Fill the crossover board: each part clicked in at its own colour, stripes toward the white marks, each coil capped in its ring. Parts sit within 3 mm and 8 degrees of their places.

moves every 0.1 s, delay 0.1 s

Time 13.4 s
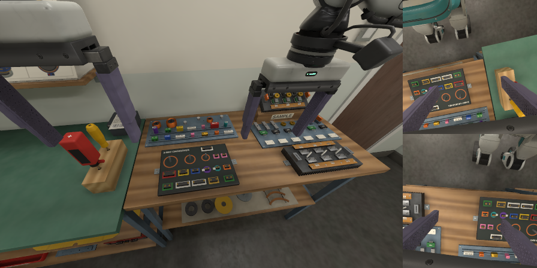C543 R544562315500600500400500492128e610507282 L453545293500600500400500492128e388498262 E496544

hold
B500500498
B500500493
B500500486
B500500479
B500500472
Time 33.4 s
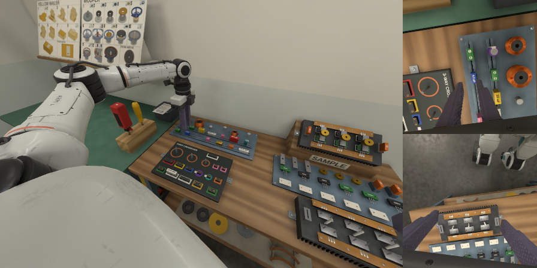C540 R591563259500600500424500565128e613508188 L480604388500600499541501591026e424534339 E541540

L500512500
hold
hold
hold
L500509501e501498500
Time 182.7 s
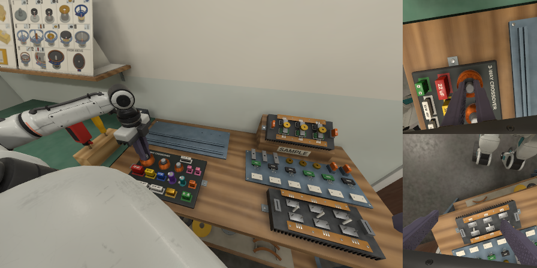C540 R591563259500600500424500565128e613508188 L441611345500600500524500597016e381550299 E541540

hold
hold
L500499500
L500491499
L500481499
L502471499
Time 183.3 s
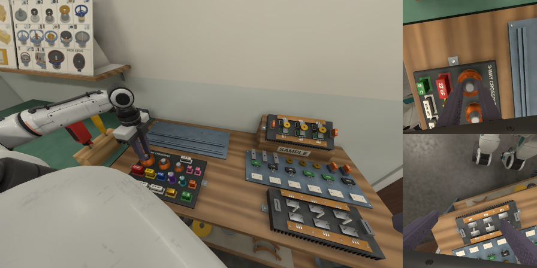C540 R591563259500600500424500565128e613508188 L441608345500600500524500597027e382550299 E541540

L504464498500500500540
L507459496499500500540e505489513
L511458494499500500540
L517461490500500500540
L523466487500500500520
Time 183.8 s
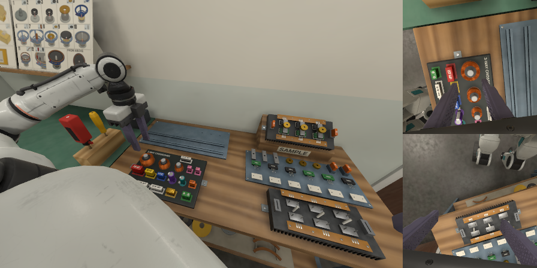C540 R591563259500600500424500565128e613508188 L444588343500600500524500597059e384546305 E541540

L526477484
L526488484
L519499489
L511505494
L504505497
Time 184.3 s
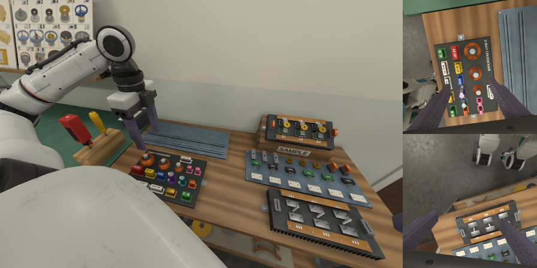C540 R591563259500600500424500565128e613508188 L457578335500600500524500597079e391540315 E541540

hold
hold
hold
hold
hold
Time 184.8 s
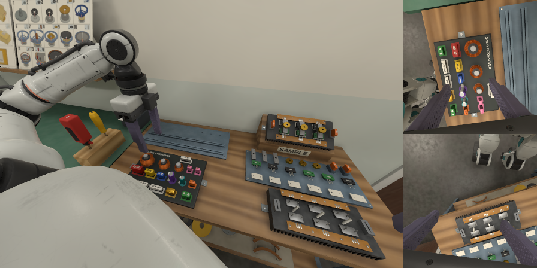C540 R591563259500600500424500565128e613508188 L457579335500600500524500597079e391541315 E541540

hold
hold
hold
hold
hold
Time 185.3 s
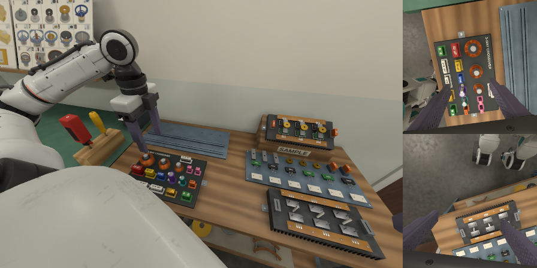C540 R591563259500600500424500565128e613508188 L457579335500600500524500597079e391541315 E541540

done
